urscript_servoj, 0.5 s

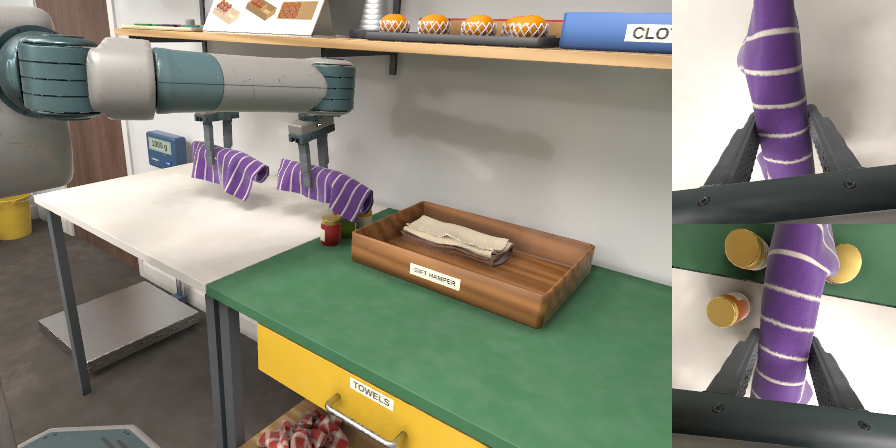R joints 87 26 -92 80 81 -82 -36, 735 -145 143, 14 0 -99, -99 -1 -14, 54. L joints 77 32 -75 82 77 -97 -41, 696 213 142, 0 0 -100, 100 1 0, 53. Torso joints 714. Base. Camera -271 -1031 529, 73 59 -36, 64 -77 3
servoj([1.5133, 0.4549, -1.5998, 1.3945, 1.4126, -1.4232, -0.6242]) # right
rq_move(148) # right
servoj([1.3422, 0.5588, -1.3004, 1.4364, 1.3509, -1.6885, -0.7241]) # left
rq_move(149) # left
set_torso([0.714])
set_base([0.000, 0.000, 0.0000])

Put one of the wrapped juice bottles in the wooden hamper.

servoj([1.5135, 0.4601, -1.5993, 1.3967, 1.4141, -1.4224, -0.6274]) # right
rq_move(163) # right
servoj([1.3447, 0.5540, -1.3008, 1.4366, 1.3509, -1.6919, -0.7192]) # left
rq_move(165) # left
set_base([0.001, -0.064, 0.0020])
